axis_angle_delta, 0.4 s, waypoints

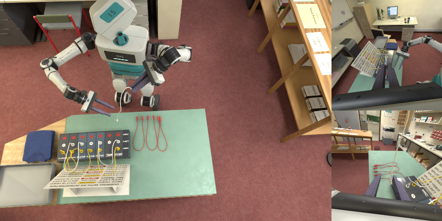R 506 7 207, 10 86 -49, 99 -12 0, 42. L 491 193 548, 39 -65 -65, -86 -52 0, 11. Base. Camera 962 401 1507, -37 -3 -93, -15 99 2

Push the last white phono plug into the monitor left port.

right position: -5.9 3.9 0.0; rotation: -0.02 0.05 1.00 11.8; gripper: 4.5
left position: 0.8 -2.3 2.2; rotation: -0.85 -0.50 0.16 8.6; gripper: 0.0
base: 0.0 0.0 0.0
